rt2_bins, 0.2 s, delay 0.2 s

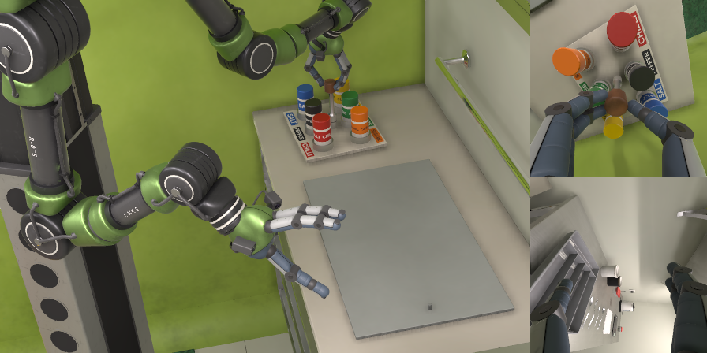R 532 -257 405, 98 -6 -20, 20 -2 98, 126, tips 0 -75 146, 12 74 147, -12 74 147. L 271 704 147, 0 1 -100, -100 2 0, 25, tips 0 20 143, 12 -23 146, -12 -22 145. Base. Camera 836 -1209 1246, -31 76 -57, 95 31 -10

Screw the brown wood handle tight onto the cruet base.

0 128 128 128 128 128 128 0 128 128 128 128 128 128 128 128 128 128 128 128 128 128 127 240 128 115 123 128 141 123 128 140 124 128 128 128
